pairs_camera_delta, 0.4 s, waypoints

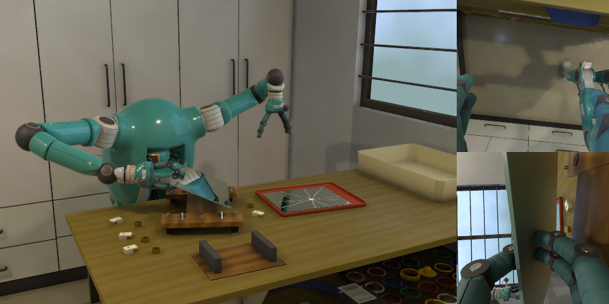R -155 81 1652, 100 5 6, -6 97 23, 0, tips 0 -8 145, 12 7 146, -12 7 146. L 195 -83 2153, 0 96 26, -87 13 -48, 126, tips 0 75 145, 12 -74 147, -12 -74 147. Base. Camera 640, 0 -97 -26

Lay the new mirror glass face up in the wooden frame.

R: position x=+2 y=+24 z=+9 rotation rx=+0.4 ry=+0.6 rz=-0.6 thumb thumb_x=+0 thumb_y=+33 thumb_z=-26 index index_x=+0 index_y=-15 index_z=-6 middle middle_x=+0 middle_y=-19 middle_z=-8 | L: position x=+0 y=+0 z=+0 rotation rx=-0.5 ry=+0.0 rz=-0.1 | base forward=+0 left=+0 turn_left=+0.0
